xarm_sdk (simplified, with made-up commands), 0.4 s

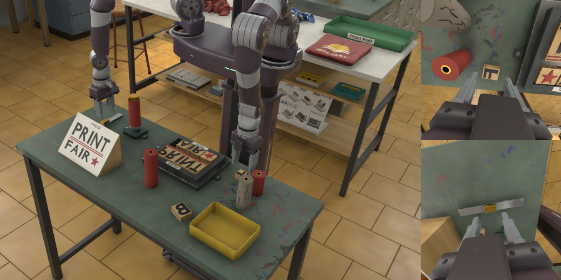R 321 -381 68, -1 1 -100, -100 -2 1, 49. L 252 218 63, 1 0 -100, -10 -100 0, 60. Base. Camera 1273 764 937, -69 -46 -56, -59 81 5
right.set_servo_cartesian([321.2, -380.8, 67.5, 179.4, 0.5, -88.8])
right.set_gripper_position(442)
left.set_servo_cartesian([251.7, 218.5, 62.6, -179.7, -0.6, -5.6])
left.set_gripper_position(541)
base.move(0.0, 0.0, 0.0)

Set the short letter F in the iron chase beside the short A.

right.set_servo_cartesian([321.3, -380.3, 64.0, 179.5, 0.2, -88.7])
left.set_servo_cartesian([251.9, 219.0, 62.1, -179.8, -0.5, -5.6])
base.move(0.1, -0.1, 0.0)
